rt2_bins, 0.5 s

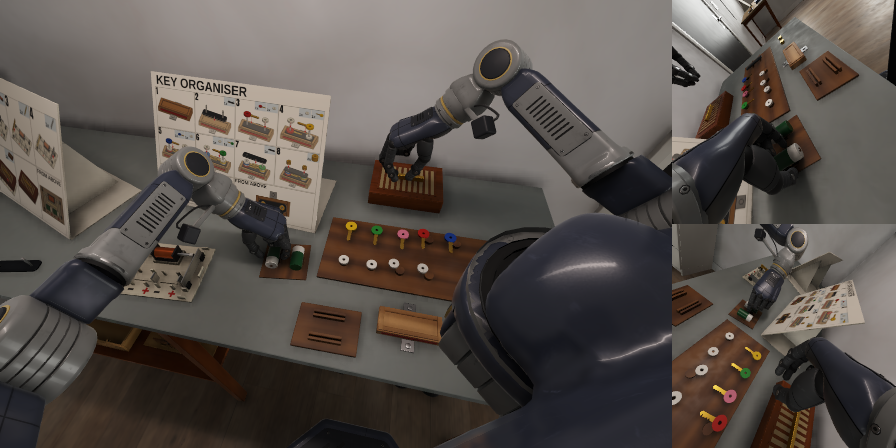R 418 -422 160, 1 0 -100, 68 73 1, 13, tips 15 33 124, 23 61 125, 6 61 125, -10 40 66, -22 39 60. L 484 -140 27, 0 0 -100, 61 79 0, 21, tips 15 -22 124, 15 -72 126, 6 -43 75, -10 -40 67, -21 -39 59. Base. Head -34 50. Camera 98 -46 566, 54 -36 -76, -56 -83 0

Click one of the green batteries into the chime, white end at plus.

0 128 128 128 128 128 128 222 128 128 128 128 128 128 128 128 128 128 128 128 128 128 128 128 128 127 128 128 128 237 128 120 129 128 136 129 128 128 128 128 128 128 128 128 128 128 128 128 128 128
